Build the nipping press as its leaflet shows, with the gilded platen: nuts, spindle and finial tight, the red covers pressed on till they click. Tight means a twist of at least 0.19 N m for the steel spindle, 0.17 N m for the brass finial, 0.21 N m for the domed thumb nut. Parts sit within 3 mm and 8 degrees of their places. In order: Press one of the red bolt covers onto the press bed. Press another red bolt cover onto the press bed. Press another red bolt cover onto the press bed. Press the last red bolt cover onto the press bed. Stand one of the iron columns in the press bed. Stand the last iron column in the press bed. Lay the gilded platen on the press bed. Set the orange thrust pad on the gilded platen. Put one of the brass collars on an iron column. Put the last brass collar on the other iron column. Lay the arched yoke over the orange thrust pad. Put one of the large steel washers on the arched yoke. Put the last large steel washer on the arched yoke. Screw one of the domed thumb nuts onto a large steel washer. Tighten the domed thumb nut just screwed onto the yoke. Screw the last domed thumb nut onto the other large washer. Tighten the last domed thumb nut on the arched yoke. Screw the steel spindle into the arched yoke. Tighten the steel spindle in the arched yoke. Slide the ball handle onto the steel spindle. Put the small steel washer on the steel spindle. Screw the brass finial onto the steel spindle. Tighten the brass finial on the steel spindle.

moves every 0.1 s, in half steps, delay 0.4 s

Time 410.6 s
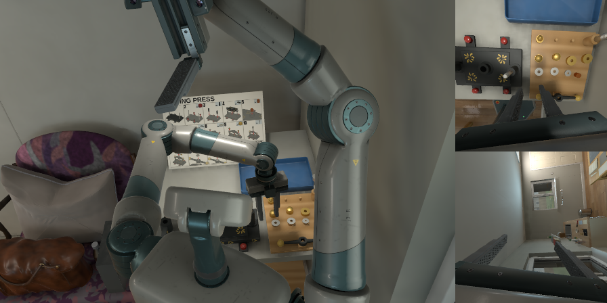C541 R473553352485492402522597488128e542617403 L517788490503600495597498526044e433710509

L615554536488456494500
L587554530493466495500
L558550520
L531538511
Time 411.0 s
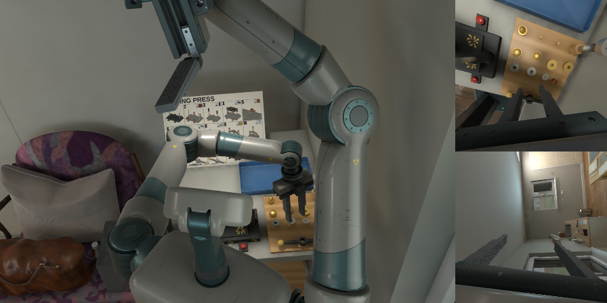C541 R473553352485492402522597488128e542617403 L543795494508599489585499553044e456717505

L512522506502496498500
hold
hold
hold
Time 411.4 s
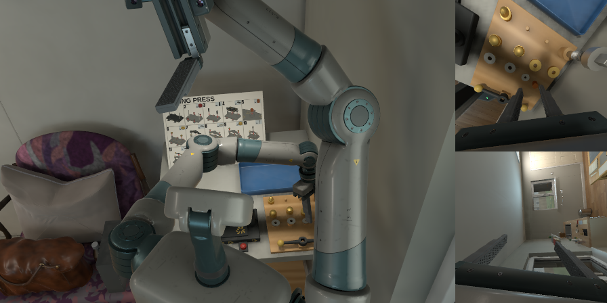C541 R474553352485492402522597488128e542617403 L556802498512598485575501566044e464722501

hold
hold
L500500498500500500482
L502504500
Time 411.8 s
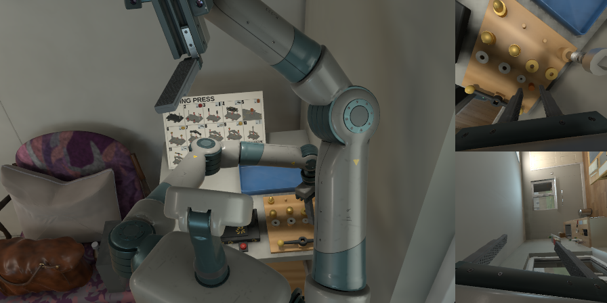C541 R473553352484492402522597488128e542617403 L558805499513598486574500568044e466724501

L502508500
L502514500
L502516500
L502516498
L500512498
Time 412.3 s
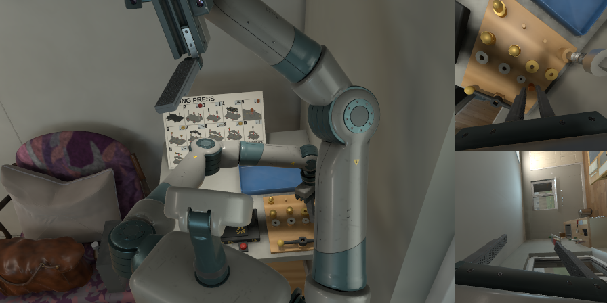C541 R473553352484491402522597488128e542617403 L558805499513598486574500568026e465724501

hold
L500502498
hold
hold
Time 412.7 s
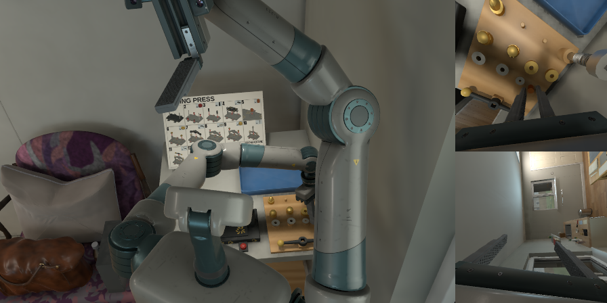C541 R473553352484491402522597488128e542617403 L558808500513598486574500568026e466726500

hold
L502496498
hold
L500494498
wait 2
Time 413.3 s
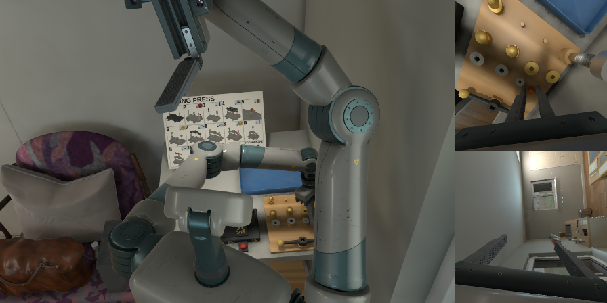C541 R473553352484491402522597488128e542617403 L558809500513598486574500568026e466726500

hold
L500498498500502500474
hold
hold
L501498496500500500500
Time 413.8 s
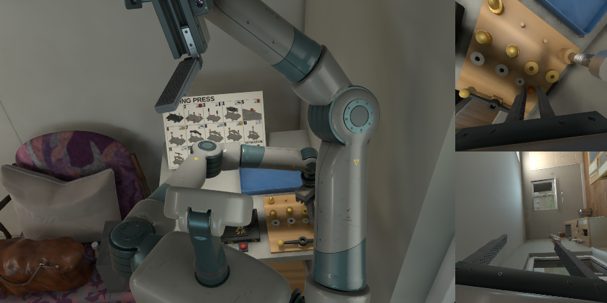C541 R473553352484491402522597488128e542617403 L558809500513598486574500568026e466726500

L499496496
L492482490
L480468482
L454458461
L429458440
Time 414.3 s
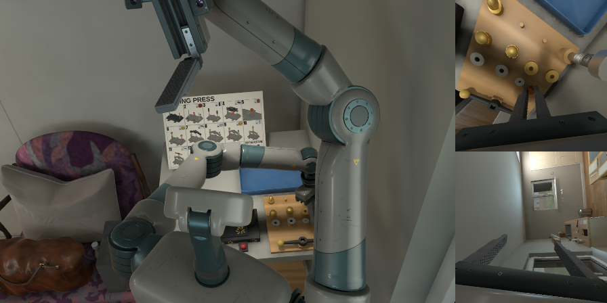C541 R473553352484491402522597488128e542617403 L558809500513598486574500567016e466726500

L405462425
L390466420
L376472423
L370476431
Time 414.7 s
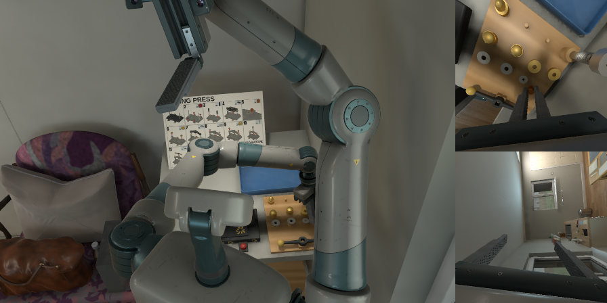C541 R474553352484491402522597488128e542617403 L555805497513598486574500567016e463724502

L363480445
L358482462e375486508
L355486484e363484502
L353488504e359480495
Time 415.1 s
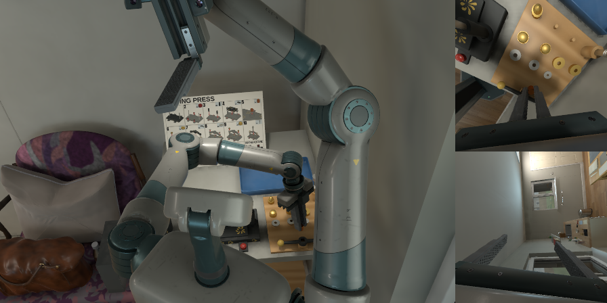C541 R473553352484491402522597488128e542617403 L537799485514598487574499567016e442721507

L356490524
L362492543
L368494559
L376496569
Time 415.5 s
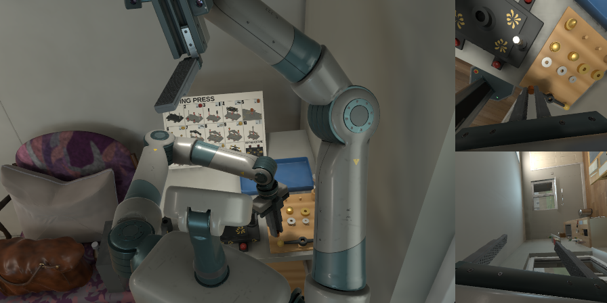C541 R473553352484491402522597488128e542617403 L518797480514598486574499567017e427719508

L388498575
L403500571e411484469
L427506558
L450508540
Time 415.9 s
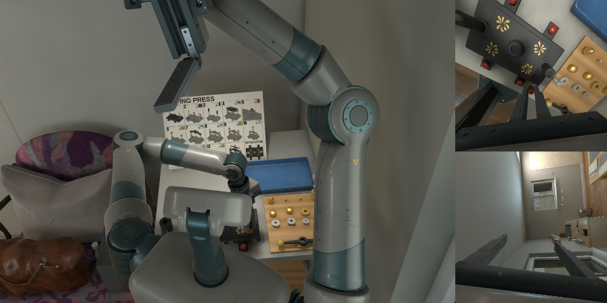C541 R473553352484491402522597488128e543617403 L495796485513598486574500567017e403716505

L472506523
hold
hold
hold
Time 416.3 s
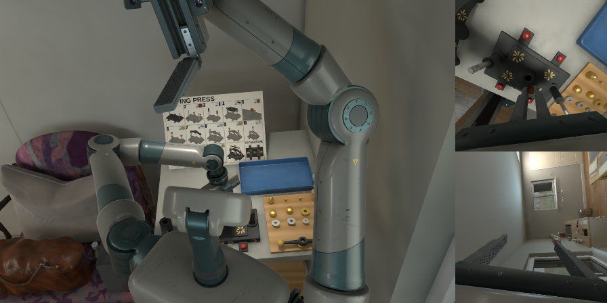C541 R473553352484491402522597488128e543617403 L479796497513598485574500567017e387714500

hold
L499500496
L499500496500498500500
L499502496
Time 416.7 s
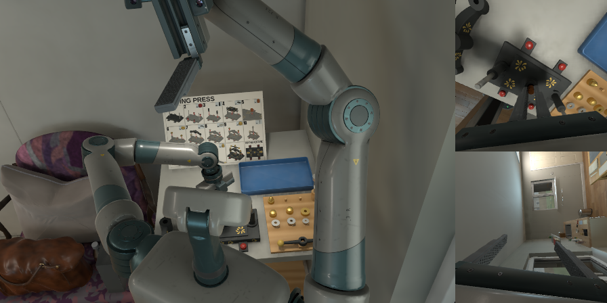C541 R473553352484491402522597488128e543617403 L475797500513598486574500567017e385714499

L500504498
L502510498
L502512498
L501512496
L499508496
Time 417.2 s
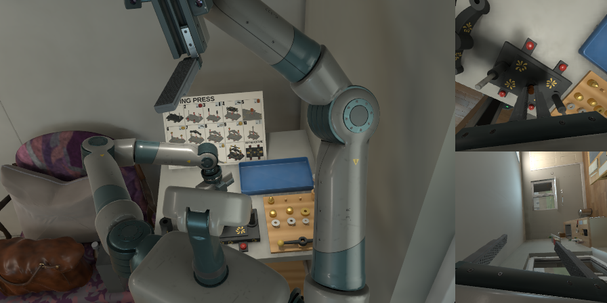C541 R473553352484491402522597488128e543617403 L475798500513598486574500568017e384714499

L499504496
hold
L502500498
hold
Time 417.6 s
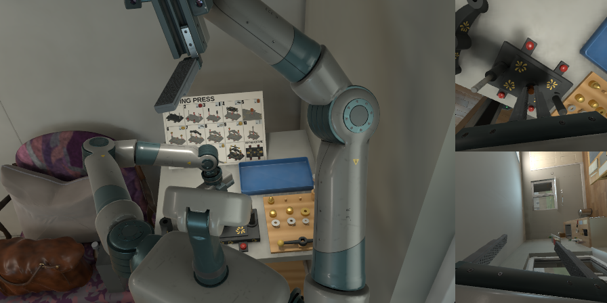C541 R473553352484491402522597488128e543617403 L475800500513598486573500568017e385715499

L502498498
hold
L500498498502500502525
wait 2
L502498498500500500500
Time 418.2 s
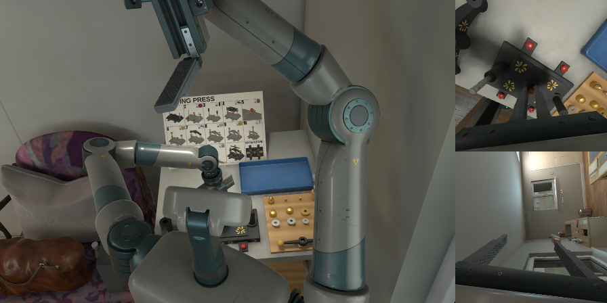C541 R473553352484491402522597488128e543617403 L475801500513598486573500568017e385716499

L502494498
L508482500500500500500
L518468508502500502500
L545466527505500505500
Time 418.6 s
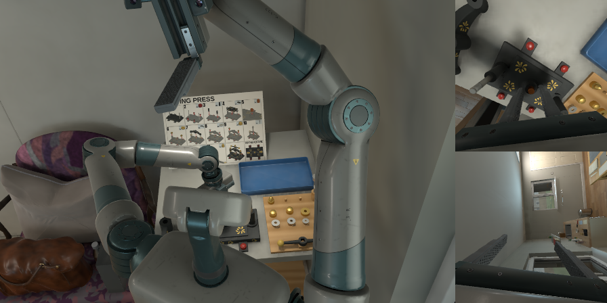C541 R473553352484491402522597488128e543617403 L475801500512598486573500568042e385716499

L576470544508500508500
L601482557510500510500
L618492559512500510500e640496540
L625502556512500510500e649498534
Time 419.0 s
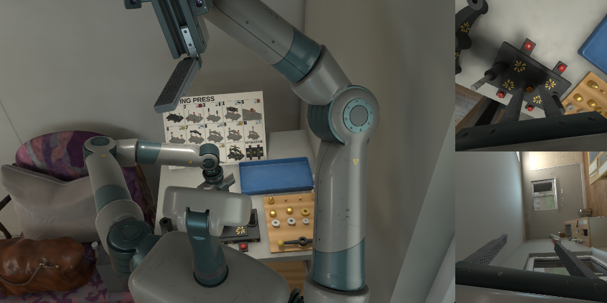C541 R473553352484491402522597488128e543617403 L476798501512598487573500568042e385715499

L630506549514502509500e656498526
L634510538515502511500
L635514527514500509500
L638520514510500508500
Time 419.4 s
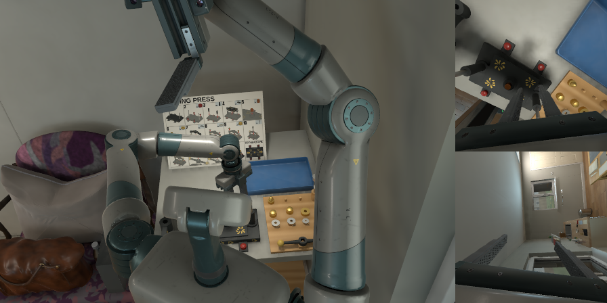C541 R474553353485491402522597488128e543617403 L492796510507599491573501568042e402714505

L640522503507500505500
L639526491
L638526483
L628526475
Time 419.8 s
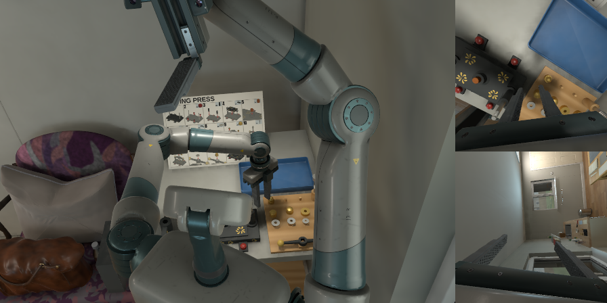C541 R473553352485492402522597488128e543617403 L513798517501600498574501568042e426714508

L613526473
L585526477
L558524483
L532516489
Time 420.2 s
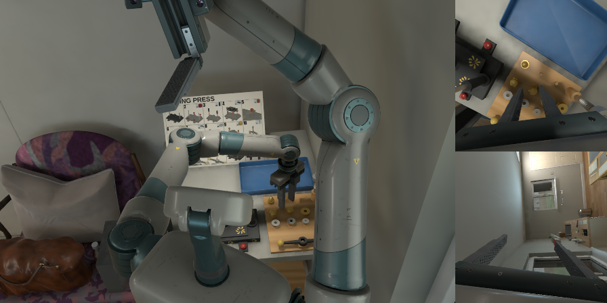C541 R473553352485492402522597488128e542617403 L537802516499600499574501567042e455718505

hold
hold
hold
hold
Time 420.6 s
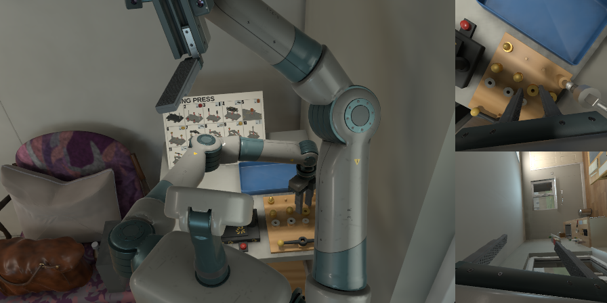C541 R474553352485492402522597488128e542617403 L548806513499600500574501567042e466720501

L500498498
hold
hold
hold
L498498498
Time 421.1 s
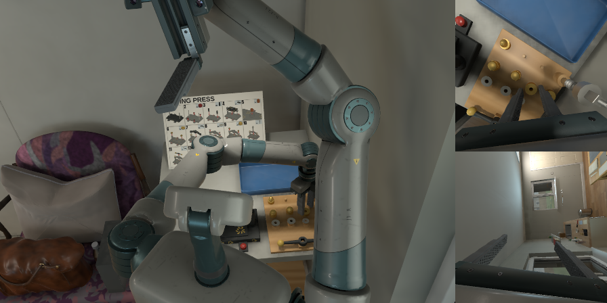C541 R473553352484491402522597488128e542617403 L549807512500600500574500567042e467721500

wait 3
L500504498
L500510498
L502516498
L502520498
L502518498
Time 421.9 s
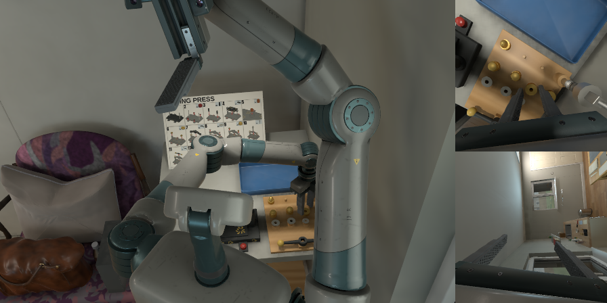C541 R473553352484491402522597488128e542617403 L549807513500600500574500567042e467721501

L500514498
hold
hold
hold
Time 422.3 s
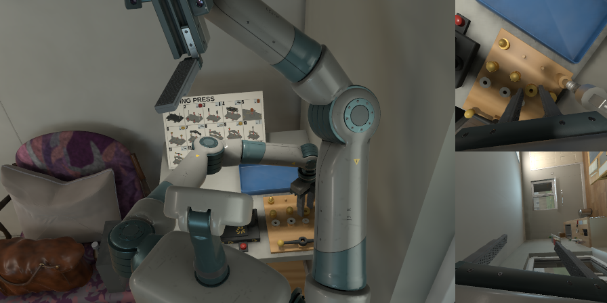C541 R473553352484491402522597488128e542617403 L549809513500600500574500567042e467723500

hold
L499498496500500500460
L499498496500500500460
L500498498500500500460
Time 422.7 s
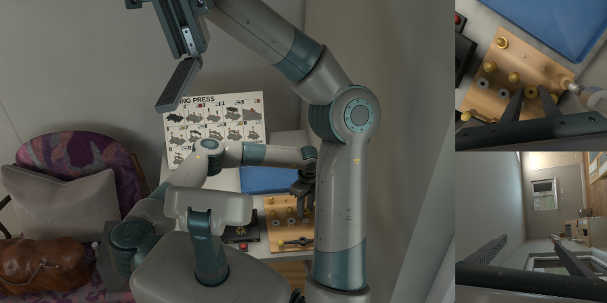C541 R473553352484491402522597488128e542617403 L549811513500600500574500567042e468724500

L500498498500500500490
L495488497500500500490
L488470494500502500490
L467446491
L441424485500506500500
L416410480500510500500
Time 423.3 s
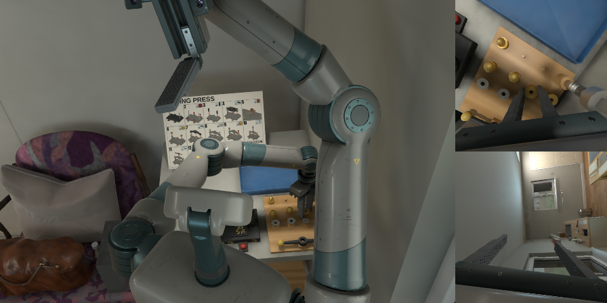C541 R473553352484491402522597488128e542617403 L549811513500600500574500567033e468724500

L398404474500512500500
L385404473498512500500e388440529
L381406472498512502500e386438524
Re501504504 L376408470498514502500
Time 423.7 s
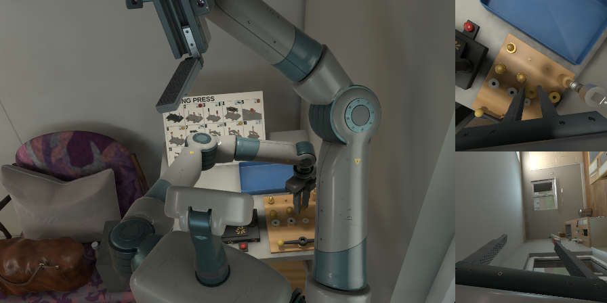C541 R474553352484491402521597488128e542617403 L544803511500600501575500566033e462720503

L376412469498514502500
L376422469498512502500
L380438468498510502500
L398460474498508502500
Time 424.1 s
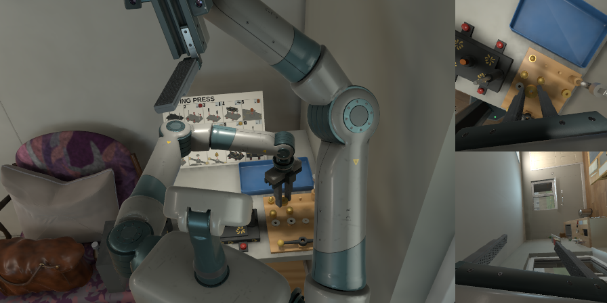C541 R473553352484491402522597488128e542617403 L524787507501600501580499560033e439708508

L426488480
L456504487
L480508492
hold
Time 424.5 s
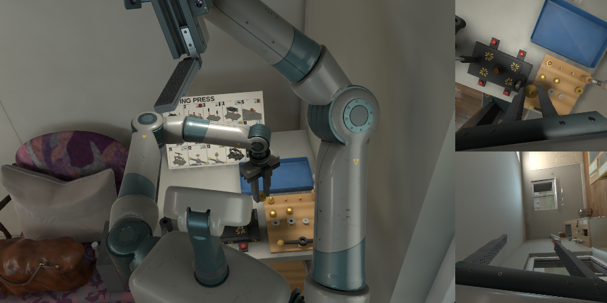C541 R473553352484491402522597488128e542617403 L507777503501600501583499555033e425702509

hold
hold
hold
hold
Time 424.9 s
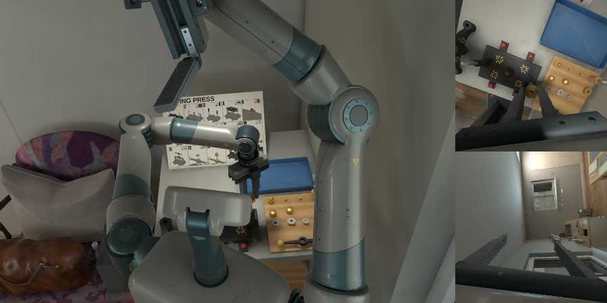C541 R473553353484491402522597488128e543617403 L499777502500600500584500554033e416702508

hold
hold
L503498495
hold
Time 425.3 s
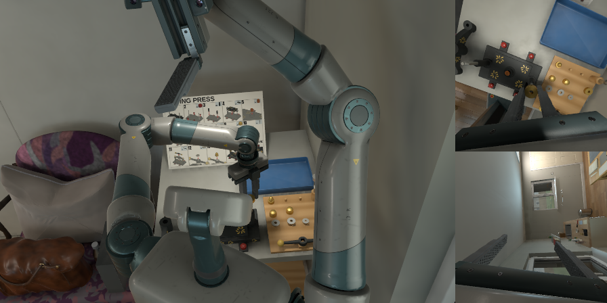C541 R473553352484491402522597488128e543617403 L499777502500600500584500554033e415702508

hold
hold
hold
L502500498
L502502498500502500500
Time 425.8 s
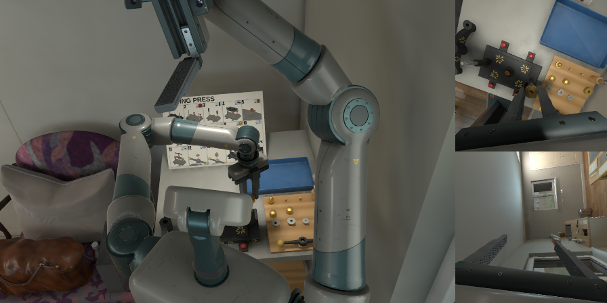C541 R473553352484491402522597488128e543617403 L499777501500600500584500554033e416702508

L500508498
L500512498
L500516498
L502522498
L502536498
L501548496
